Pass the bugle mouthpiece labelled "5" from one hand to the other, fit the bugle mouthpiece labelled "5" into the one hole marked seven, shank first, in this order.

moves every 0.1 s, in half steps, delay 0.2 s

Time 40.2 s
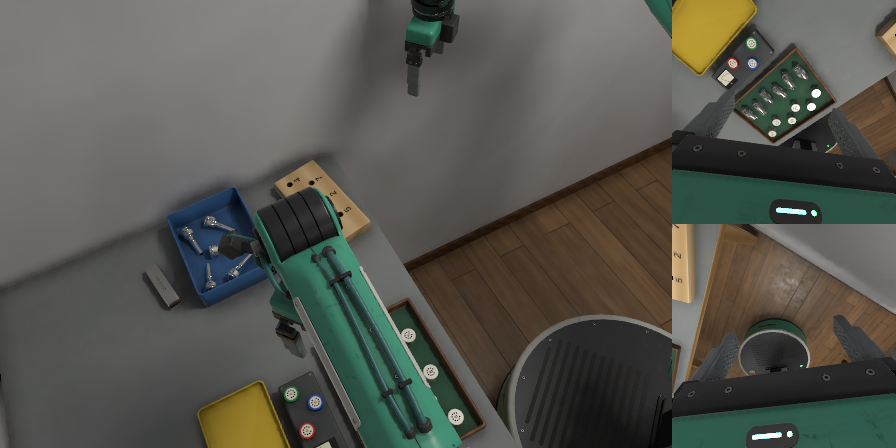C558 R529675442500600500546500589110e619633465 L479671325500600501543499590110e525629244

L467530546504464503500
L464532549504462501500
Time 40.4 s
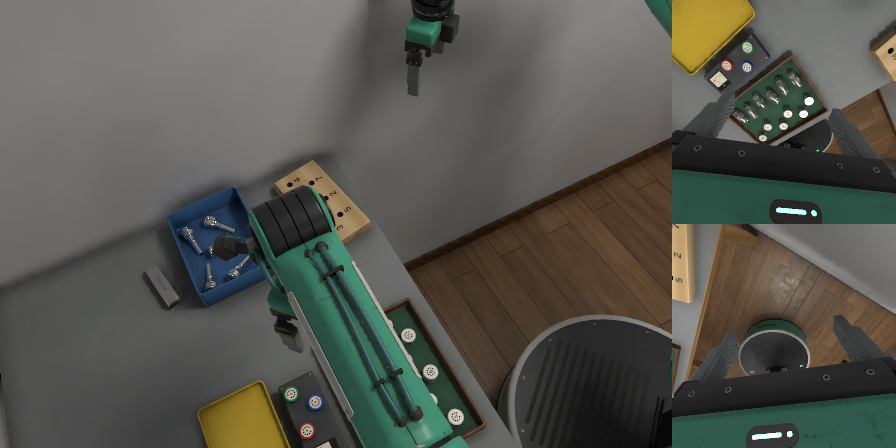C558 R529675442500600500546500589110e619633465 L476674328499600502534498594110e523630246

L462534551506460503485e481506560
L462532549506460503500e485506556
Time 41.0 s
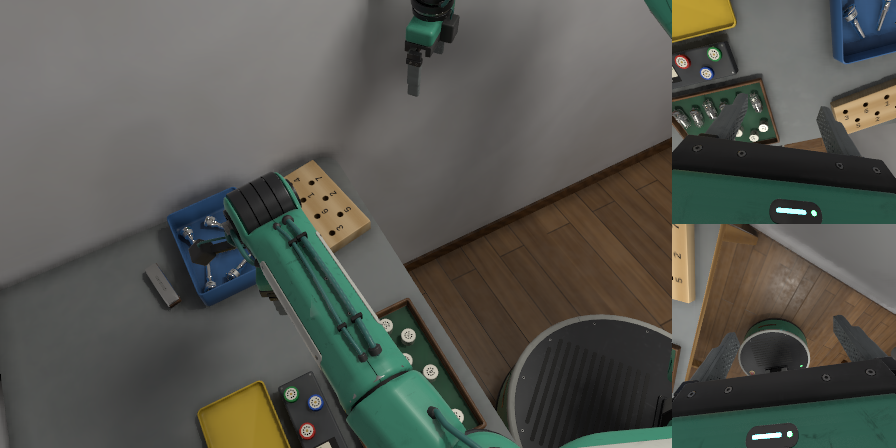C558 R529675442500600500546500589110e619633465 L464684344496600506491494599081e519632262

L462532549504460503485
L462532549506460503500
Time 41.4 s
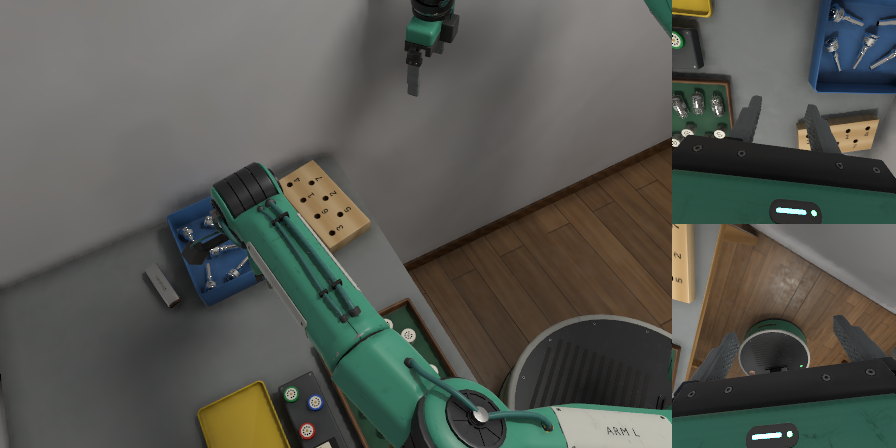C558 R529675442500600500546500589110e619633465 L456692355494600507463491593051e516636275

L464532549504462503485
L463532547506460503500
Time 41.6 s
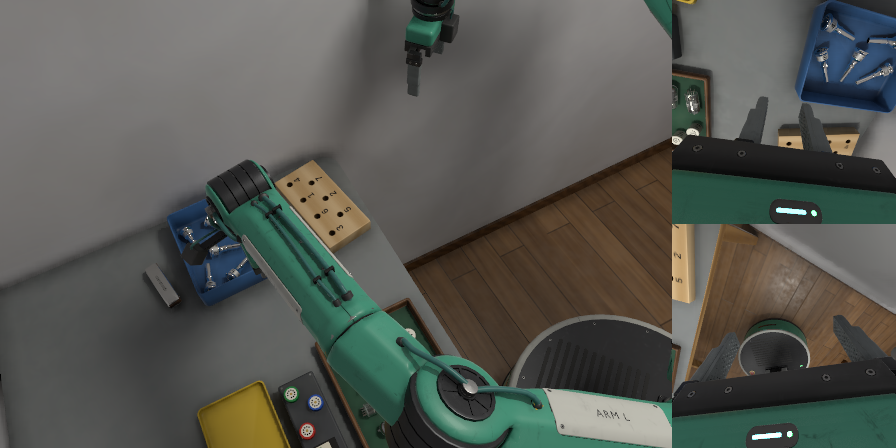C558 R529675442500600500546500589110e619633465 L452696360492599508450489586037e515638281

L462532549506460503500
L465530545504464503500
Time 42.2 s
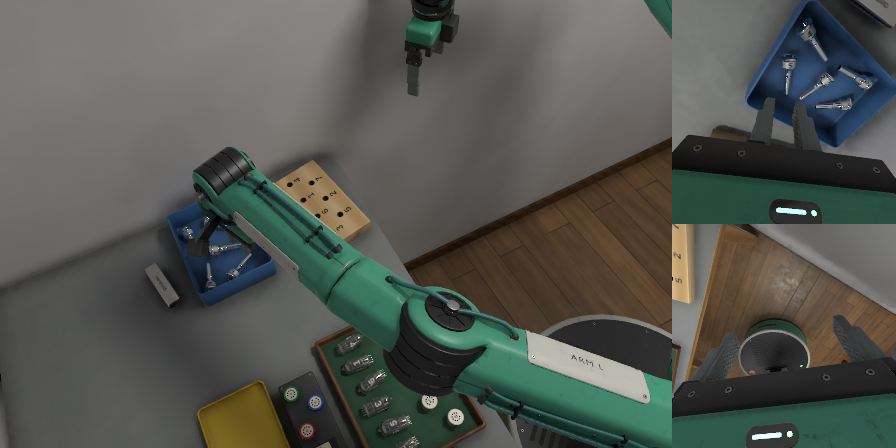C558 R529675443500600500546500589110e619633465 L440706375488599509421485559022e516650305

hold
hold
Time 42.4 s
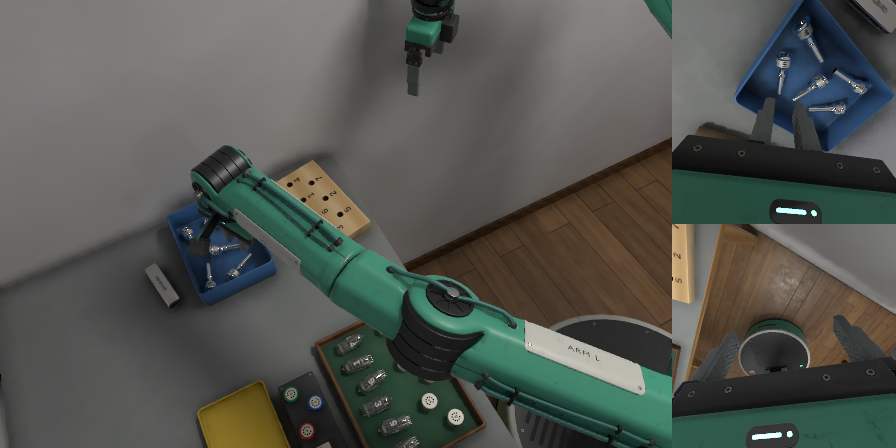C558 R529675442500600500546500589110e619633465 L439707376487599508418484555022e517653310

hold
hold
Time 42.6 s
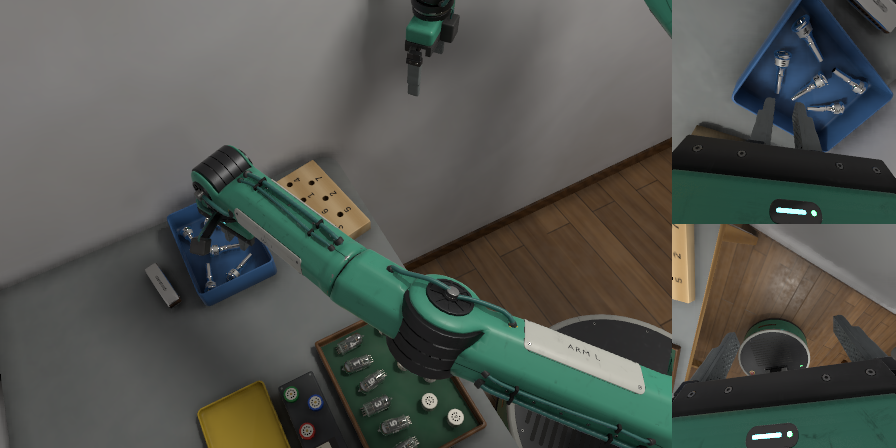C558 R529675442500600500546500589110e619633465 L439707376486599509418484555022e518653311

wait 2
L505496495
hold
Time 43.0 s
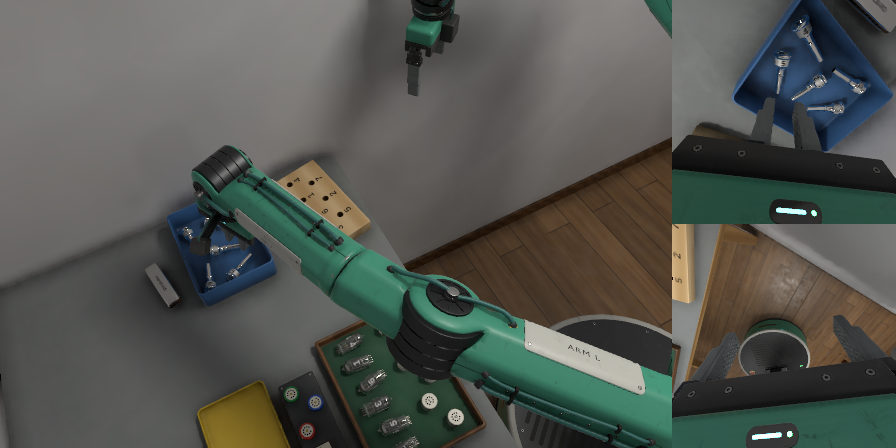C558 R529675443500600500546500589110e619633465 L439707376486599509418484555022e518653311

hold
hold
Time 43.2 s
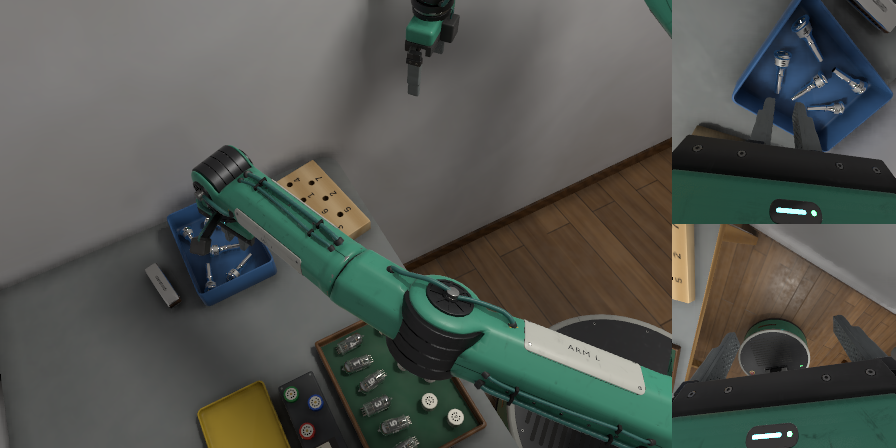C558 R529675443500600500546500589110e619633465 L439707376486599509418484555022e517653310

L502510498500498500500
L503526496
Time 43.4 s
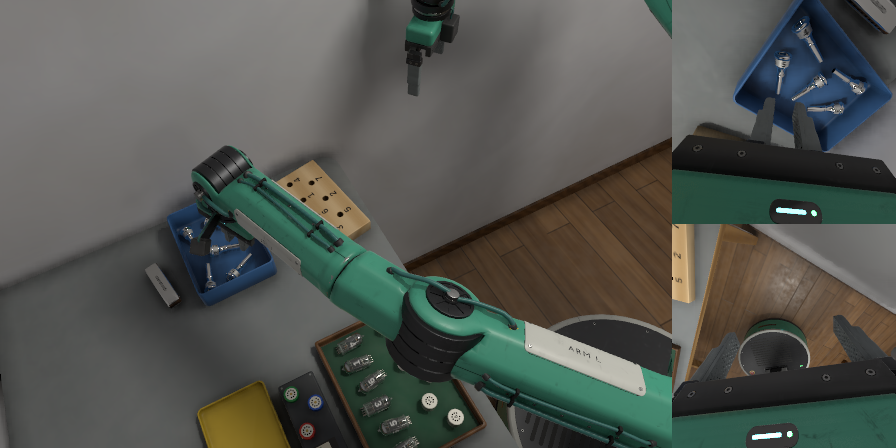C558 R529675442500600500546500589110e619633465 L439707376486599509418484555022e517653310

L501552496500498500500
L497568495500496500500
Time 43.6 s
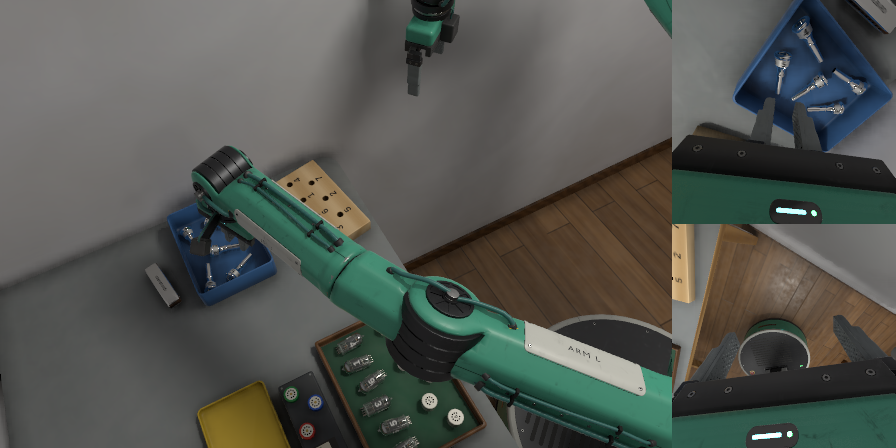C558 R529675442500600500546500589110e619633465 L439708376486599509418484554022e517653310

L498570498
L500560500e503538521
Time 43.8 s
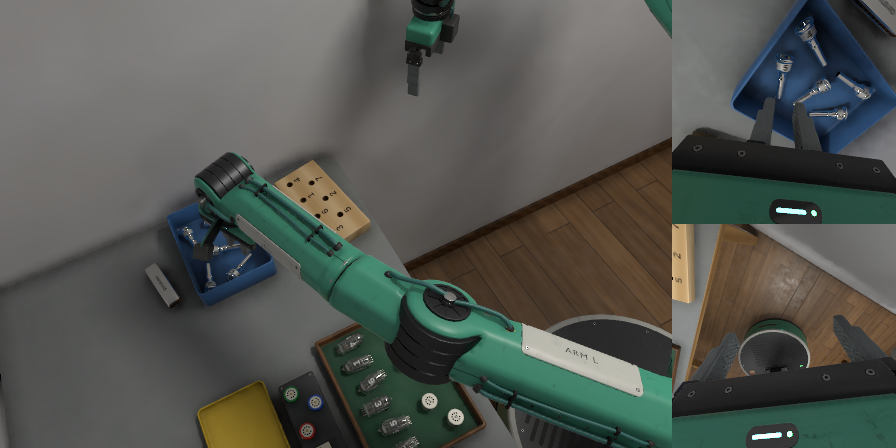C558 R529675442500600500546500589110e619633465 L438713376486599508417484554022e517656310

L500538500
L502518498
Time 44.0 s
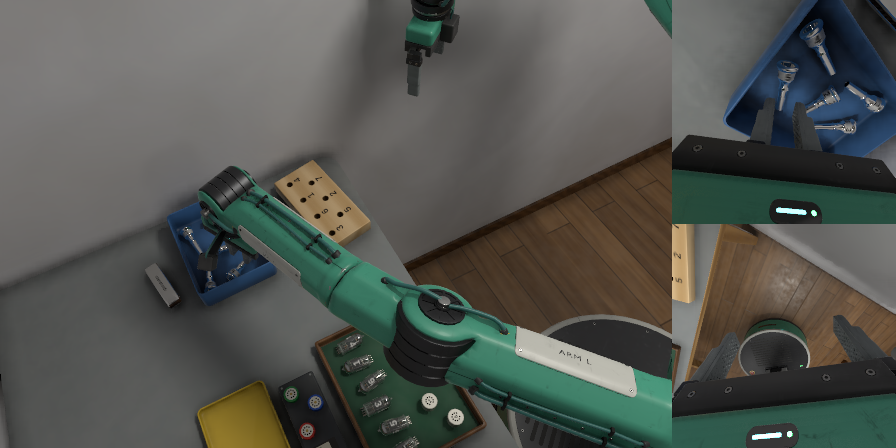C558 R529675442500600500546500589110e619633465 L438721376486599508417484553022e516660311

L503506496
L503500496
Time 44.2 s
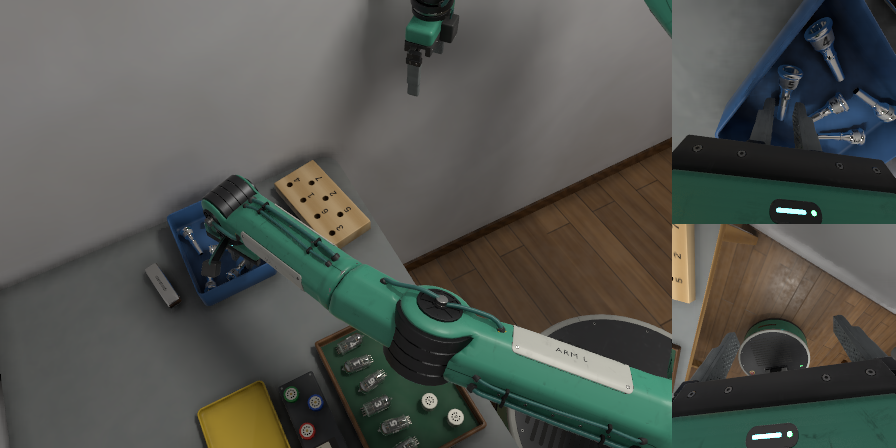C558 R529675442500600500546500589110e619633465 L437726376486599508417484553022e517662312

hold
R502498498 L505498497500500500478
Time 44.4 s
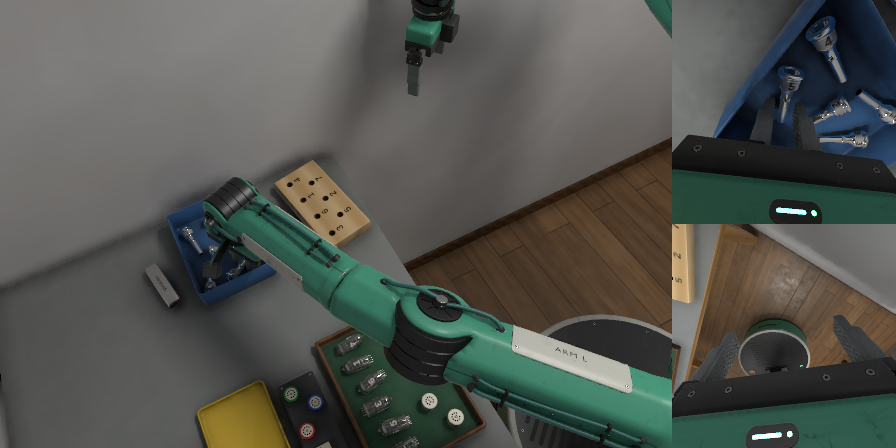C558 R529675442500600500546500589110e619633465 L437727376486599508417484553022e517663312

hold
hold
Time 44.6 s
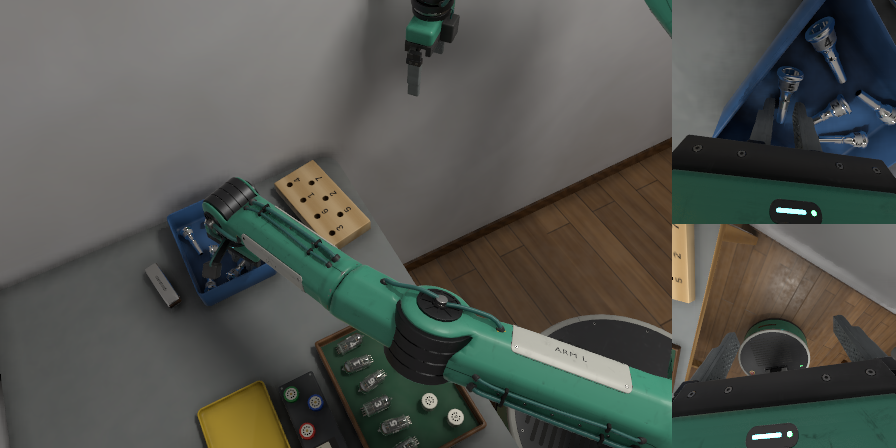C558 R529675442500600500546500589110e619633465 L437727376486599508417484553022e517663312

hold
hold
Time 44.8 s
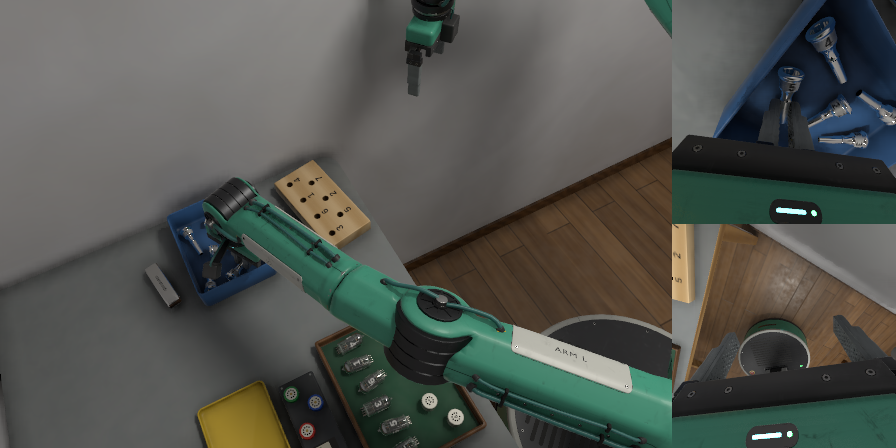C558 R529675442500600500546500589110e619633465 L437727376486599508417484553010e517663312

hold
L506486499
L508472499
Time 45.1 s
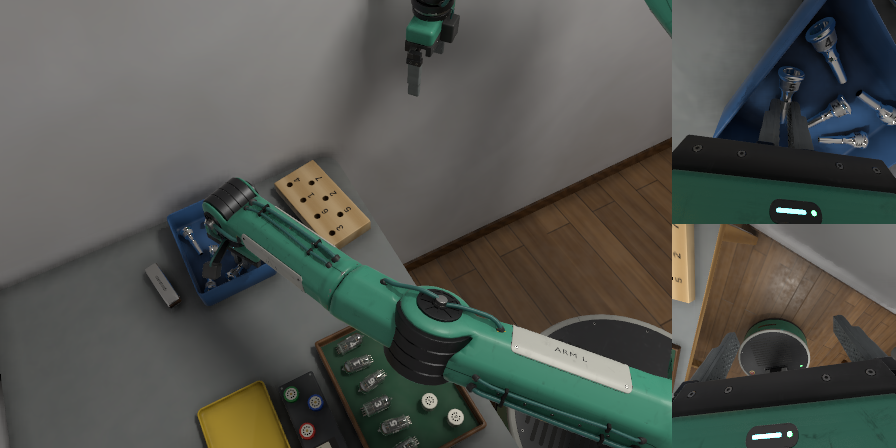C558 R529675442500600500546500589110e619633465 L437727376486599508417484553010e517663312

L510448499499504504500
L512432498499508506500
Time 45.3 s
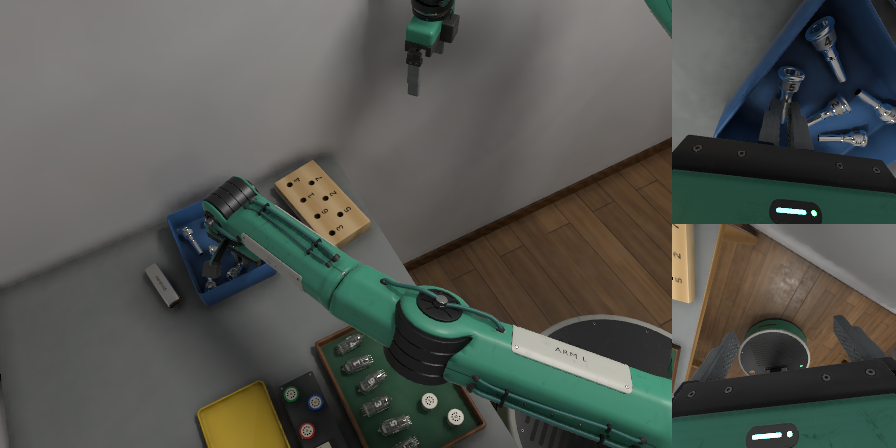C558 R529675442500600500546500589110e619633465 L437725376486599508417484553010e517663312

L514434500496518512500
L510452499493526517500e503458478
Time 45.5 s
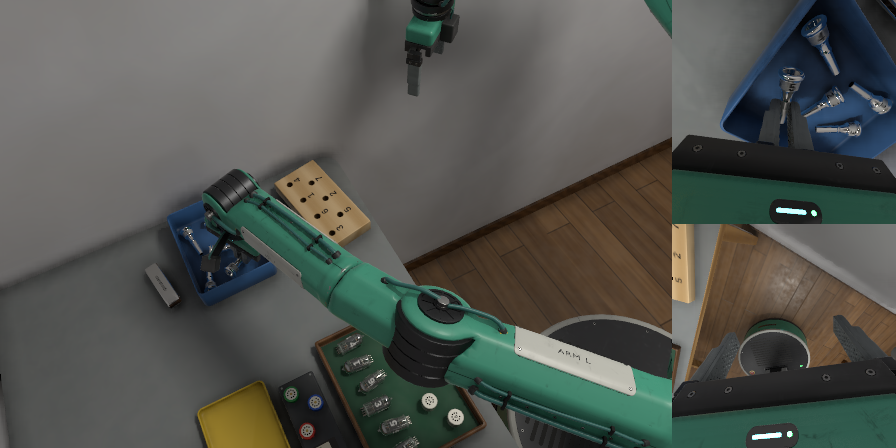C558 R529675442500600500546500589110e619633465 L438720377485599508418483554010e516660310

L510464501493530521500e503456478
L510466499492530523500e502460474
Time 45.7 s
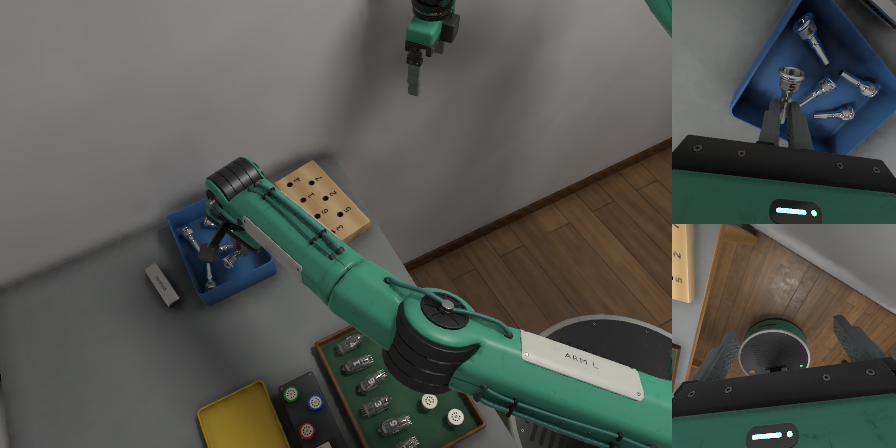C558 R529675442500600500546500589110e619633465 L439713377481598508423480561010e516654307

L514468502492530523500
L516470502493530521500
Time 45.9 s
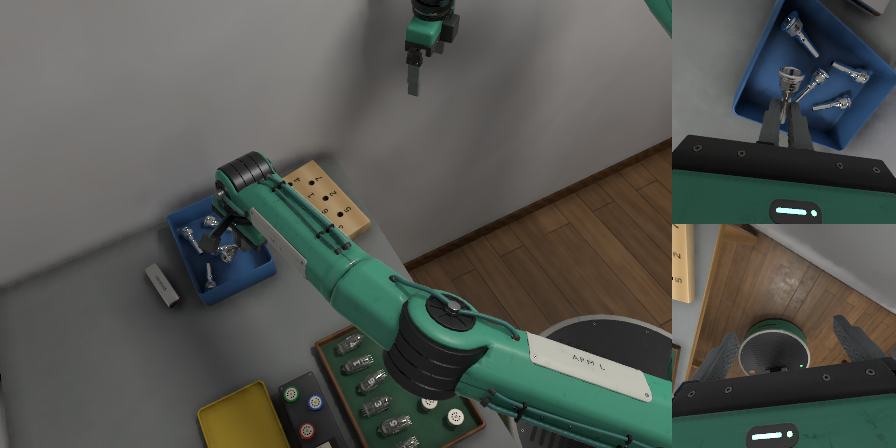C558 R529675443500600500546500589110e619633465 L440710377473596507432476569010e516649304

L518472505493532521500
L519476505493532521500
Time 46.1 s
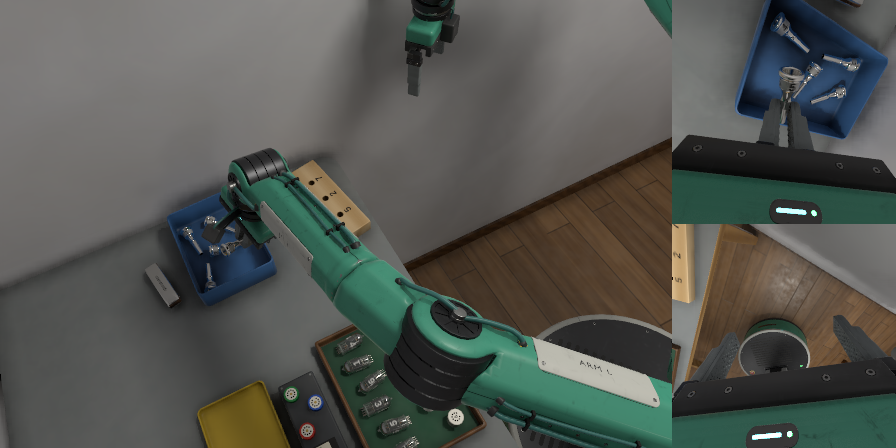C558 R529675442500600500546500589110e619633465 L441707377466594508443472577010e516644300

L523480506493530521500e500486472
L525482506493530521500e498492471
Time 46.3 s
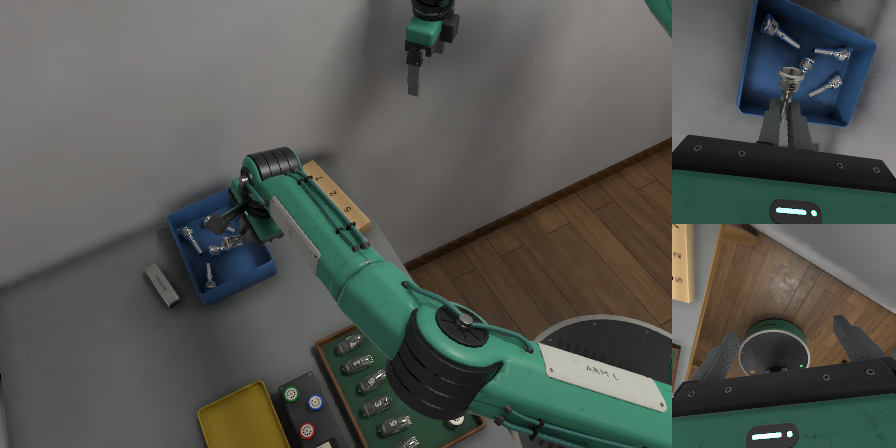C558 R529675442500600500546500589110e619633465 L443704378460591510454471584010e517641297

L525486508493530521500
L527486508493532521500
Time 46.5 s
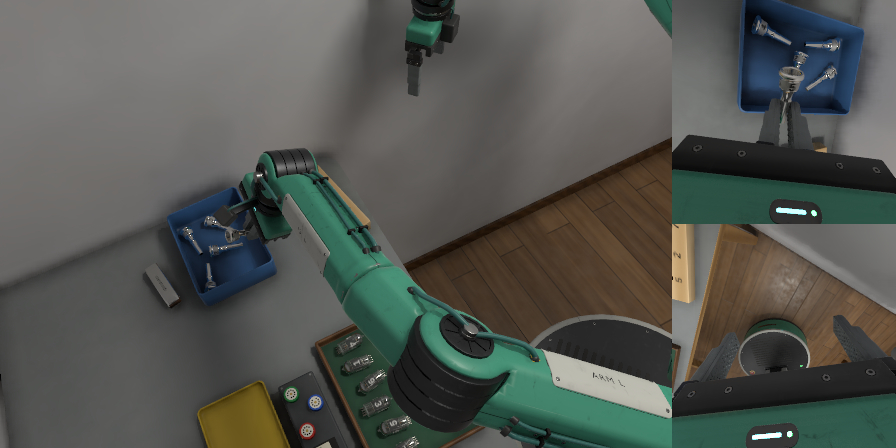C558 R529675442500600500546500589110e619633465 L446703379454588512466470589010e517638293

R497498493 L529490508495532521500
R490498486498500502500 L529494508495530521500
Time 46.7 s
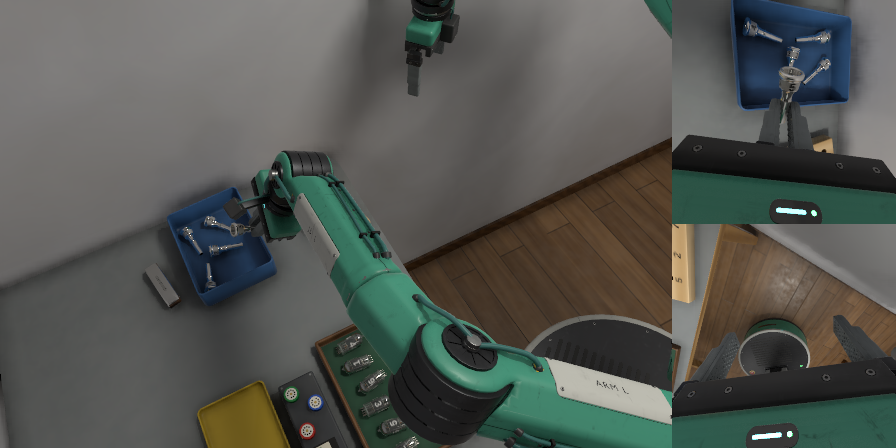C558 R529675442500600500546500589110e619633465 L448701380449584516479470593010e517636290

R479498477497500504500 L527496508493530521500e497502479
R468500469495502505500 L529498508493530521500e493510479
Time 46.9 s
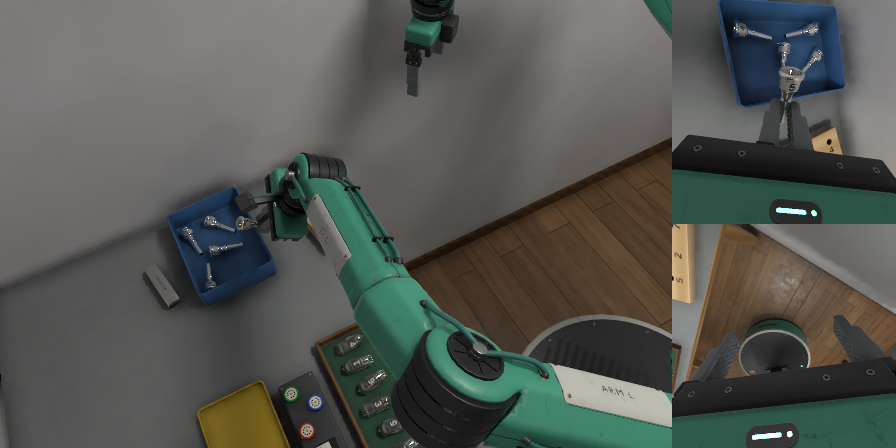C558 R529675442500600499546500589110e619633465 L451700381444581520493471595010e517634287

R456500457493502505500 L529498508493530521500
R447500448493502507500 L529498510492530523500
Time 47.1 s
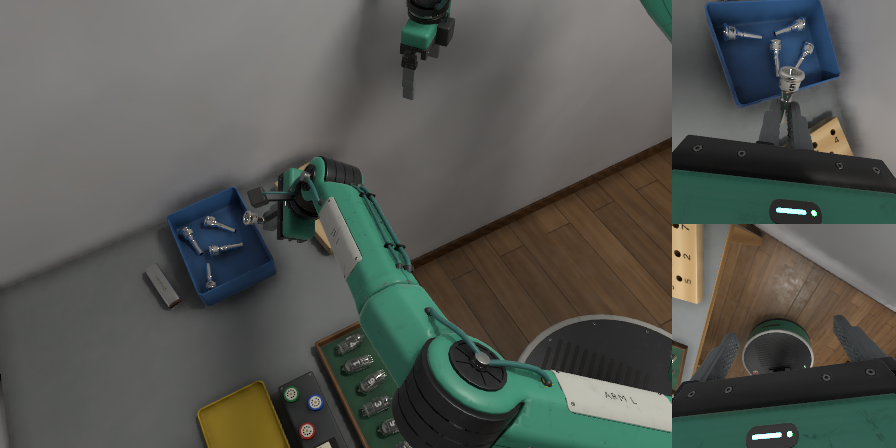C558 R526675439499600498546502589110e617634464 L454700382441577524505474596010e517633285

R440502441493502509500 L531496511492532523500
R438504440491502509484 L531496509493532521500
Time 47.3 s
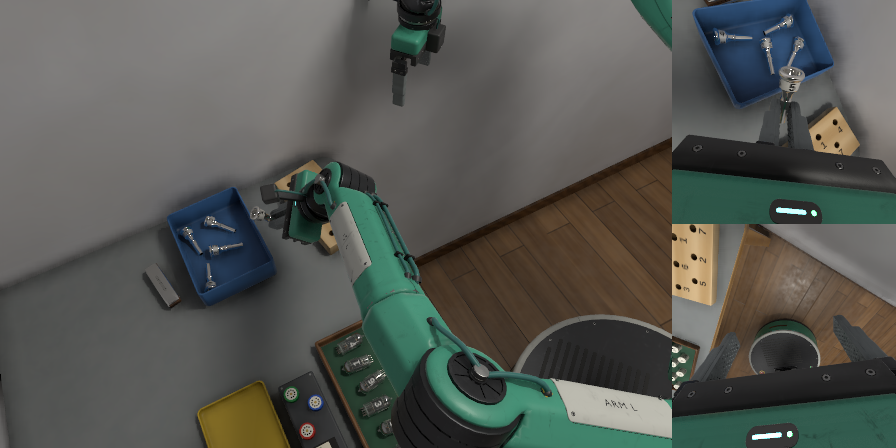C558 R521675435497600495546506588110e613634462 L457700383438573529518477596010e517634282

R438504440491502509500 L531498509493530521500e493518479
R438504438491502509476 L531498511495530521500e489526478
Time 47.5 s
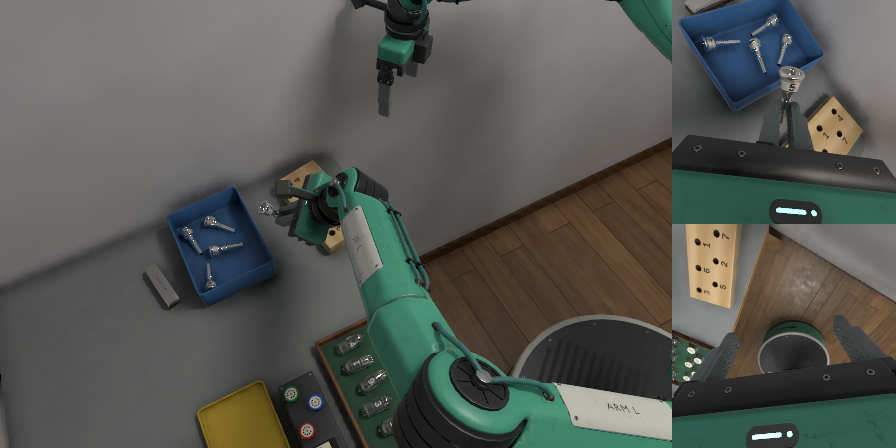C558 R514675428494600492547510588110e608635458 L460700384435568535531482593010e517633280

R438506438491502509500 L529498510495530521500
R438508438491502509484 L531496511492532523500
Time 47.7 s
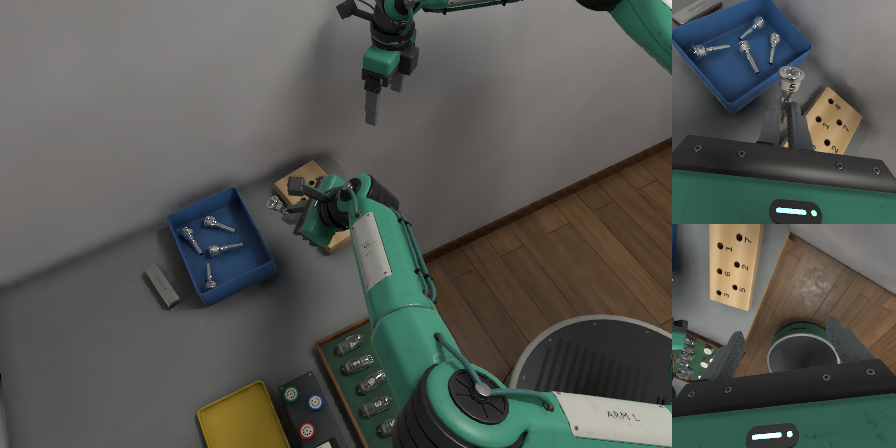C558 R507676422491599489547514587084e602636454 L463700386434564540542487590010e517634278

R438512440490502511500 L533500511492532523500
R438512442490502511484e453516447 L533498511493530521500
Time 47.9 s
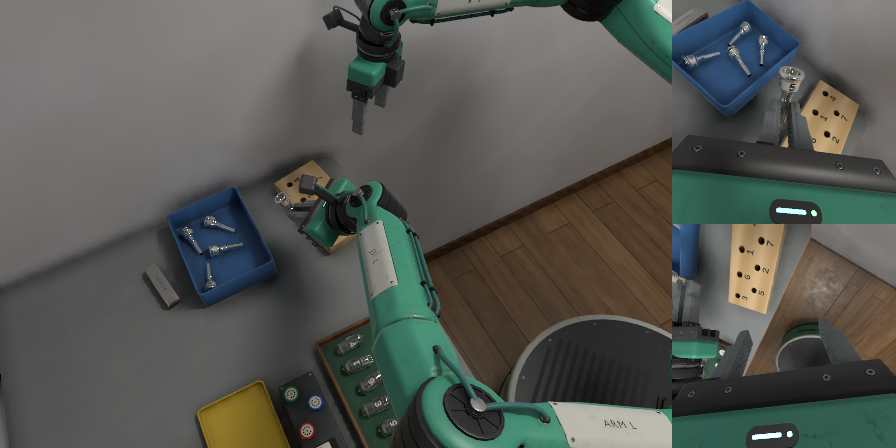C558 R500677416488598485547518586068e597637449 L466700387434559546553493584010e516635275

R442516445493502509500 L535498511493530521500
R445514447493502509500 L535496511493530521500
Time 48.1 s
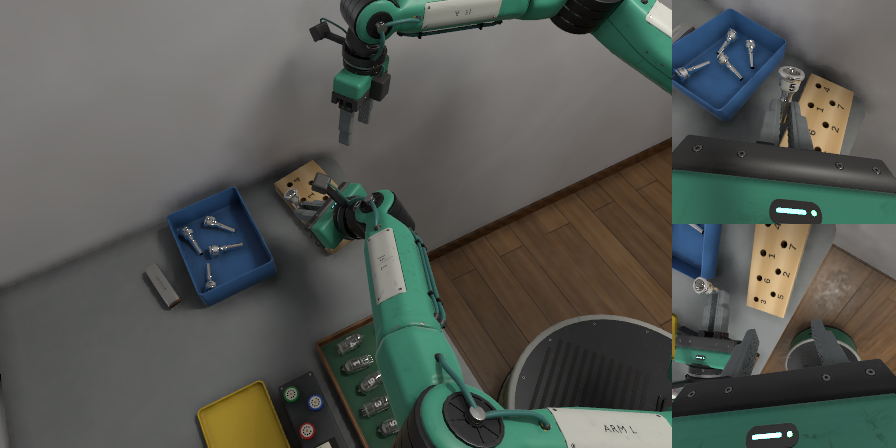C558 R493678410485597482547523585052e592639444 L469700388435555552563500578010e516636273

R454514455493502507500 L531498509495528519500e499504492
R467514465495502505500 L525498508495524518500e499504494
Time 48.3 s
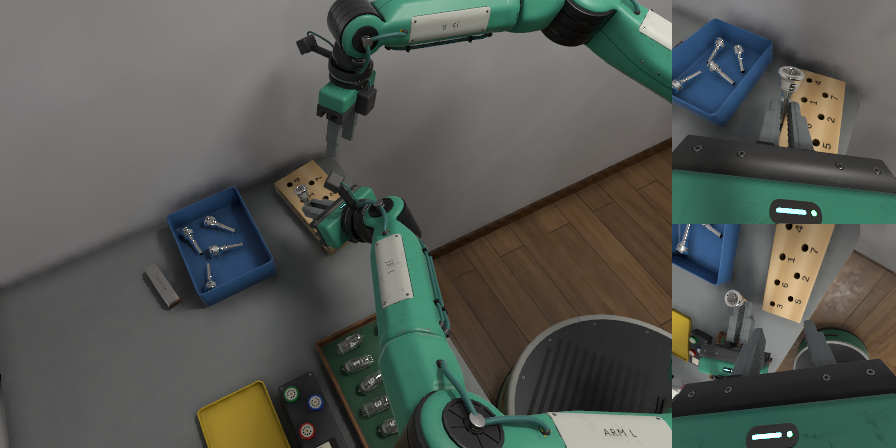C558 R487680404482596480547527584046e588640439 L473700389437552558571507570010e516636272

R479508477495502505500 L519498507496518512500
R488504486 L514498504497510508500
